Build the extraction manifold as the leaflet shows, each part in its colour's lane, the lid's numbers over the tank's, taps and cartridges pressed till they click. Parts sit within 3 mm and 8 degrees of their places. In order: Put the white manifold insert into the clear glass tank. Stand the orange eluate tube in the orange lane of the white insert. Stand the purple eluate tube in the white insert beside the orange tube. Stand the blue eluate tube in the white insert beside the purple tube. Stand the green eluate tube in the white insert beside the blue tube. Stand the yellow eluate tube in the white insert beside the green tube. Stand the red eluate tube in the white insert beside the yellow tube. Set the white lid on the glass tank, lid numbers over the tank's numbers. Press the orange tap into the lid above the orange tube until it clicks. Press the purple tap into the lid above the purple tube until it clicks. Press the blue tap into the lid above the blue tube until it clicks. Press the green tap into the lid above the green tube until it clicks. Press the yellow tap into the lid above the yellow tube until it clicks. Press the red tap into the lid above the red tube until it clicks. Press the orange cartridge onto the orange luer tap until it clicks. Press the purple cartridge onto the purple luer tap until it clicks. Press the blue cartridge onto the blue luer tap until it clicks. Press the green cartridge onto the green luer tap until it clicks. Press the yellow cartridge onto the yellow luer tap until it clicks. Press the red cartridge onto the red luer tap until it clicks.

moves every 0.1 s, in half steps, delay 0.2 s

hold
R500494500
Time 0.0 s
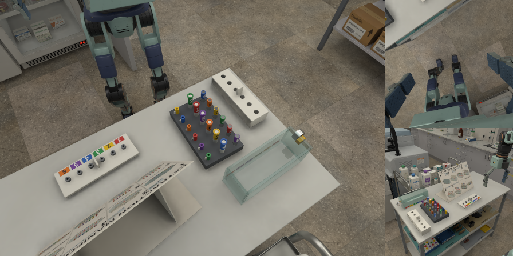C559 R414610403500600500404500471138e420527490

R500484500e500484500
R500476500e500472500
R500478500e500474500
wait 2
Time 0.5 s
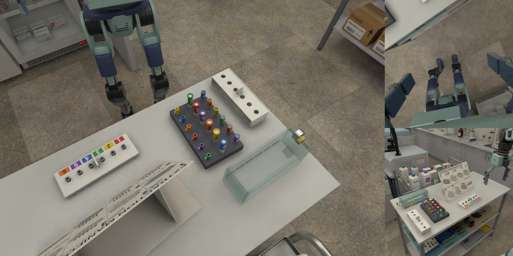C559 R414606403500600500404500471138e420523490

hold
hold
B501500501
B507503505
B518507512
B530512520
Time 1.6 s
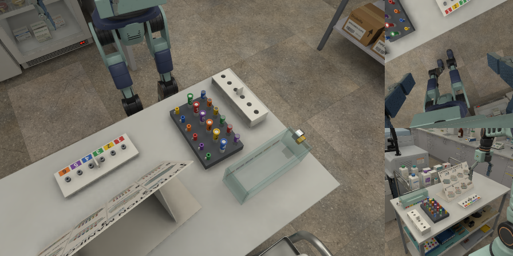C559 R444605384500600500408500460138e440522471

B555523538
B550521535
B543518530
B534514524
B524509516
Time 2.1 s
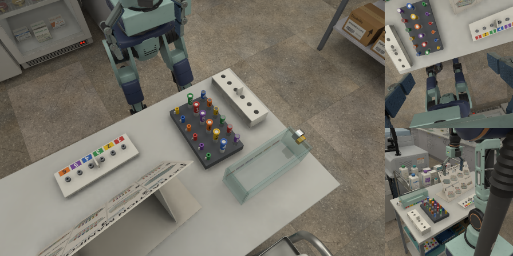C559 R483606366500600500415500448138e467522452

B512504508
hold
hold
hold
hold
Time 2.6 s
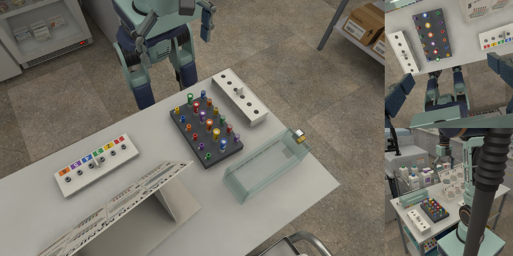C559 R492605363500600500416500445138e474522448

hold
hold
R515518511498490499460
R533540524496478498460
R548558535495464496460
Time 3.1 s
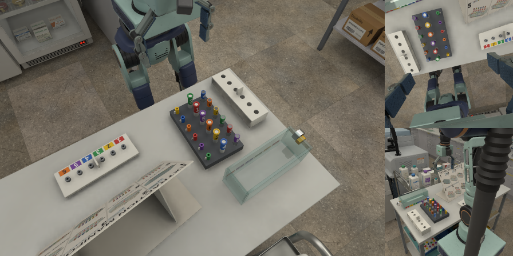C559 R493607363501600499418500443136e473522449

R559568540494452493460
R562572543494444493460
R564574544494438493460
R564574544496436489460
R561574545497434488466
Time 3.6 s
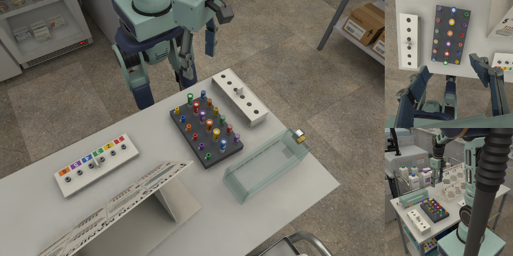C559 R507624373506600496447500415077e473521452

R563574546497430488500
R564572544499432488500
R563574546501434487500
R563574546503436488500
R561572545502444490500
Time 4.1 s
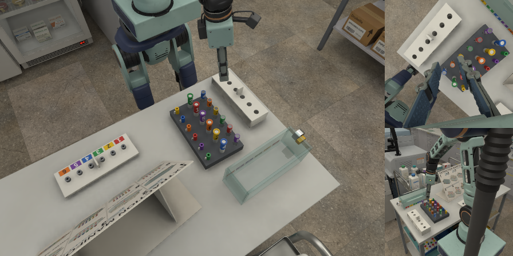C559 R525644385517599501509500400036e478523448

R560572542502450490500
R546560534503464493500
R531544523502478496500
R517522512501490498500
hold
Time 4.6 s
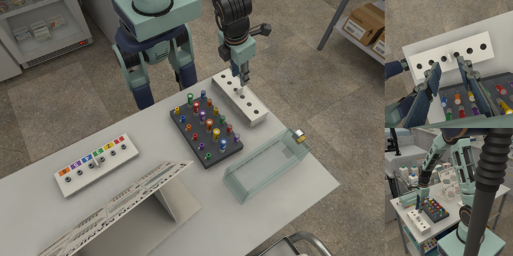C559 R540663396521597513552500414036e487529434

hold
hold
hold
hold
R501516498
R501534498
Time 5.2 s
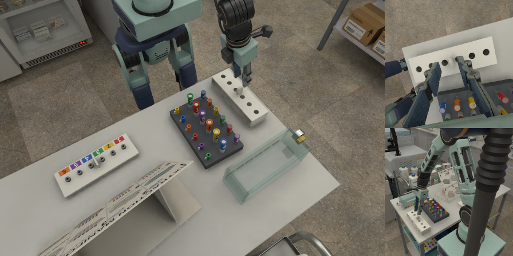C559 R541665397521597514554500416036e489530432

R501546498
R501548498498500499500
R501544498
R501536498500500500464
R500520500
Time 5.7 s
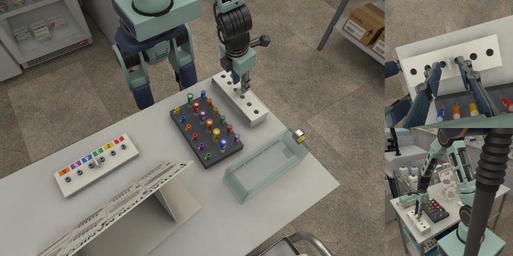C559 R541674397522597513554500416036e492534426

hold
hold
hold
hold
hold
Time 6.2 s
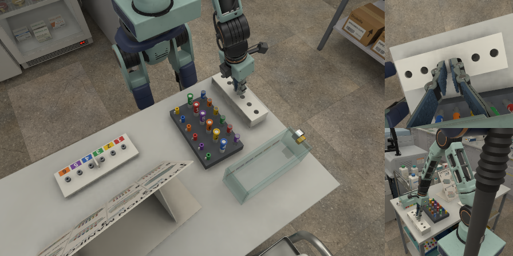C559 R541679397522597513554500416008e493537422

hold
R501494498
R501470498
R501442494
R504418477498508499500
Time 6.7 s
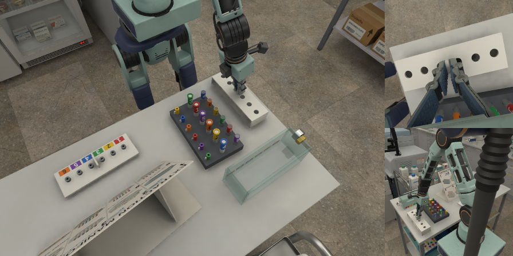C559 R541678397522597513554500416007e493537422

R511410457501520498500
R518420431501540498500
R522440411500556500500
R524450403500568500500
R525454400500574500500e526508501
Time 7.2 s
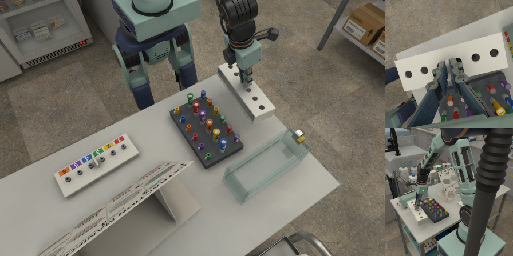C559 R544656384525597508533499406007e489530432

R525456400498578499500e533512499
R526456398498580499500e537514497
R524456397498578499500e541520492
R523456399498576499500e547528488
R523462399498574499500e552536482
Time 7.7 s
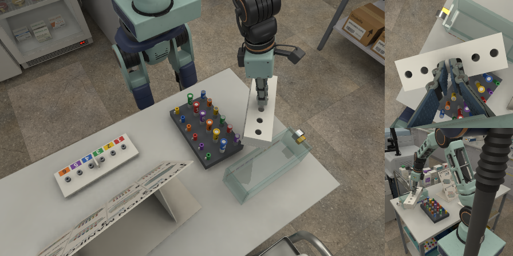C559 R551644356524597491463500407007e498534430

R523474405498568499500
R517510422496546498500
R514544445496524498500
R507558470499510497500
R502556490
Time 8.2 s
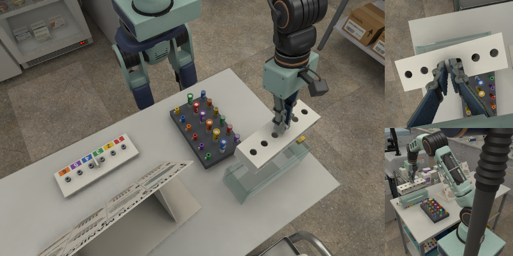C559 R556639334515597479420500440007e509544424

R500534500498500499500
R499510502
R499498502
hold
hold
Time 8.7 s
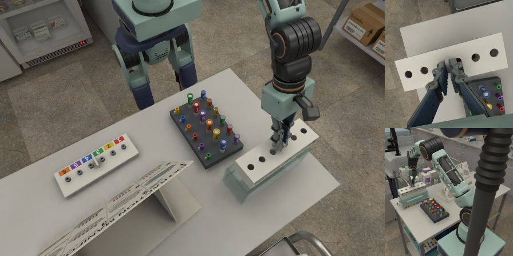C559 R557650330515596478417500444007e513550420

hold
R499498502
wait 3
R496510500
R493524501
R496530500
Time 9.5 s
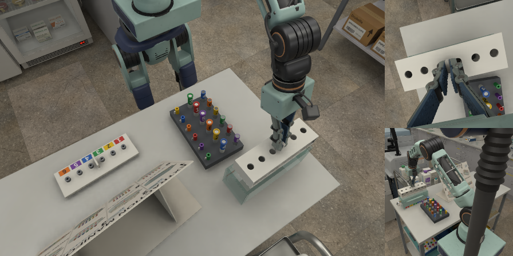C559 R557650330515596478417500444007e512550420

R497530501
R500552500
R500574500
R500582500
R500572500
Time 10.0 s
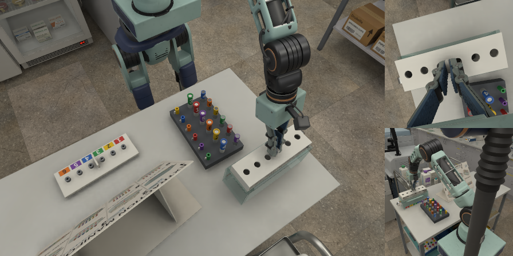C559 R556662330515596478417500444007e513552418

R500550500
R500530500
hold
R499502502
hold
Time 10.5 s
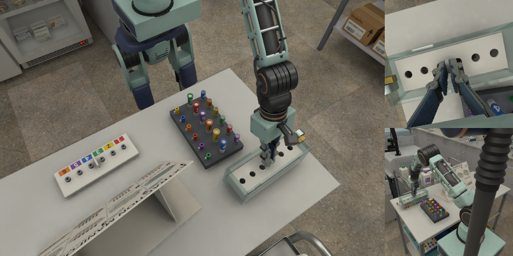C559 R556677330515596478417500444007e516560413

hold
R500500500500500500521
hold
hold
hold
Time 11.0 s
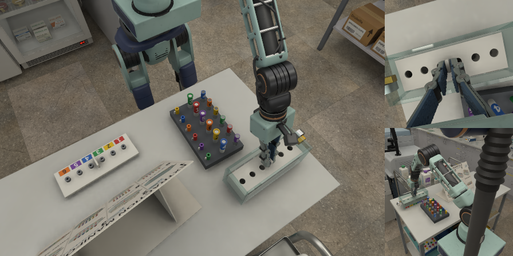C559 R556677330515596478417500444021e516560412

R500496500
R499474502
R495452506
R481446522502502501500
R465456544505502502500e487454538
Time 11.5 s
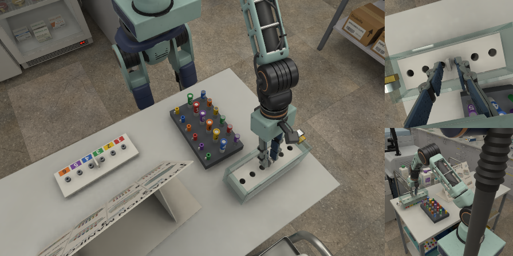C559 R555671330515596478417500444028e515557414

R452476564506502505500e486452542
R443492578510502507500
R436500583512502508500
R434504584512504508500
R435504587513504510500
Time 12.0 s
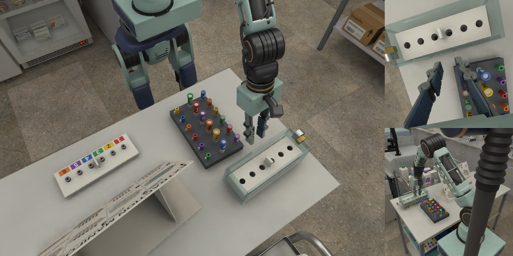C559 R542665348511598484416500445028e509543425

R436504585513504510500
R436502583514504508500
R436502583514504508500
R437502581512502508500
R442504575508502506500
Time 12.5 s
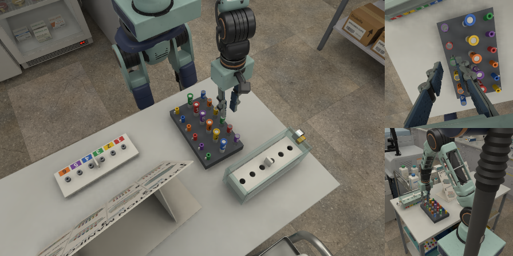C559 R524666371503600495414500449028e501534435

R459510552506502505500
R479514528
R493512510
hold
hold
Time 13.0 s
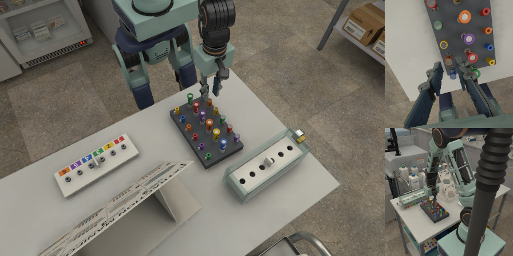C559 R515668384500600499414500450028e497531438

R500500500
R500504500
R499520502
R499538502
R500546500503500499500e523524473
R502542501503500499484
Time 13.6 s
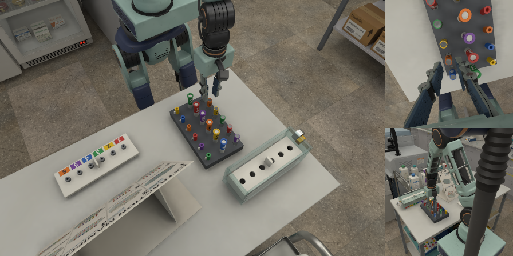C559 R515671384500600499414499449028e499533436

R502526501
hold
hold
R498496499
R498474499
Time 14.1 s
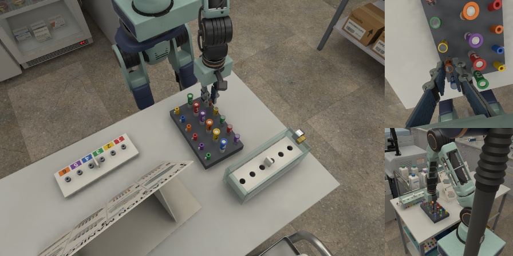C559 R515679384500600500414500450015e503536432

R501446498500500500496
R504420491
R507410479500502500500
R515422452500520500500
R524446427502542501500
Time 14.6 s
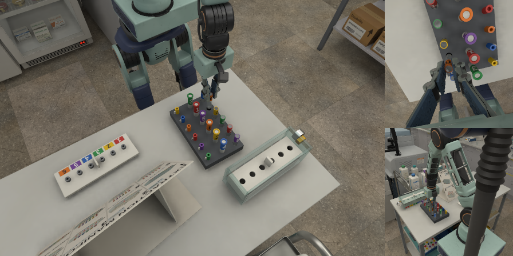C559 R516665383501600500414500450014e496530441

R531470406502558501500
R534486399499566502500
R533492401497570501500
R534492399498574499500
R534494399498574499500
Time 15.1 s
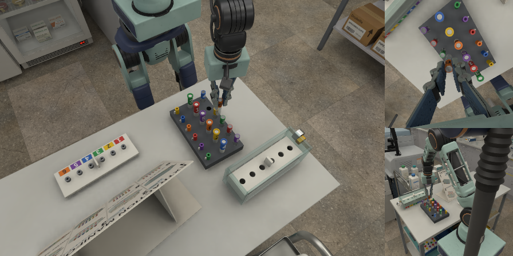C559 R522654363500600501401500488014e503535434

R532494398498574499500
R533492401498572499500
R534492399498568499500
R533492401496560498500
R528494412496548498500
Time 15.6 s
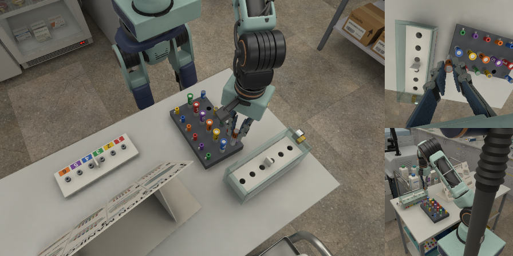C559 R532652333500600501420499560014e515559413

R520502436498532499500
R511512466498516499500
R507508485
hold
hold
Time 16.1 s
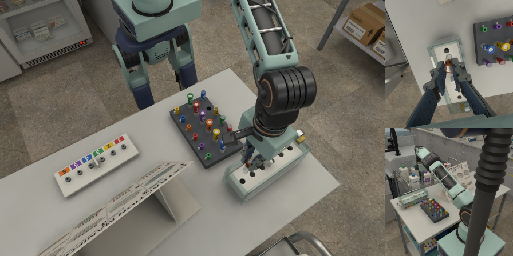C559 R537653316500600501444499583014e514575400

hold
R498528499
R497554497
R497564497e512524497
R498556499
